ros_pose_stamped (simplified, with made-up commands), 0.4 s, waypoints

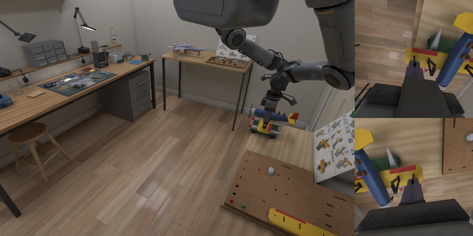R 361 -27 975, 0 0 -100, -85 -53 0, 4. L 565 99 974, -1 0 -100, -85 -53 1, 4. Base. Camera -459 -547 1534, 41 73 -55, 87 -48 1
right_pose: {position: {x: 0.3605, y: -0.0272, z: 0.9752}, orientation: {x: -0.875, y: 0.484, z: 0.000, w: 0.001}}
right_gripper: {position: 0.0039}
left_pose: {position: {x: 0.5651, y: 0.0986, z: 0.9740}, orientation: {x: 0.873, y: -0.487, z: -0.002, w: 0.004}}
left_gripper: {position: 0.0038}
base: {forward: 0.0000, left: 0.0000, turn_left: 0.000}

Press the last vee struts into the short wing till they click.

right_pose: {position: {x: 0.3602, y: -0.0274, z: 0.9700}, orientation: {x: -0.875, y: 0.484, z: 0.000, w: 0.002}}
right_gripper: {position: 0.0000}
left_pose: {position: {x: 0.5655, y: 0.0986, z: 0.9696}, orientation: {x: 0.874, y: -0.486, z: -0.001, w: 0.004}}
left_gripper: {position: 0.0000}
base: {forward: 0.0000, left: 0.0001, turn_left: 0.000}
